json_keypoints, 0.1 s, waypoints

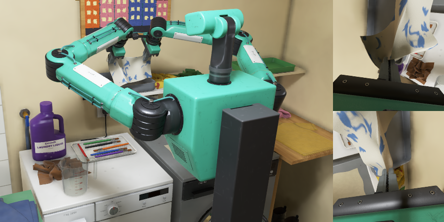R 724 -54 503, 60 0 -80, 80 1 60, 3. L 726 117 505, 60 1 -80, -80 2 -60, 3. Base. Camera -952 776 991, 80 -46 -38, -48 -88 5
{"right": {"points": [652.4, -54.1, 599.4, 714.8, -53.9, 496.3, 733.0, -53.8, 509.8]}, "left": {"points": [654.0, 116.0, 601.5, 716.8, 117.6, 498.6, 734.9, 117.2, 512.1]}, "base": [0.0, 0.0, 0.000]}

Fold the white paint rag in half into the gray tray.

{"right": {"points": [707.2, -60.8, 594.8, 774.5, -60.2, 494.9, 790.1, -60.1, 507.4]}, "left": {"points": [709.3, 110.1, 596.4, 777.2, 111.2, 497.0, 792.7, 110.7, 509.6]}, "base": [-0.2, -0.1, 0.000]}
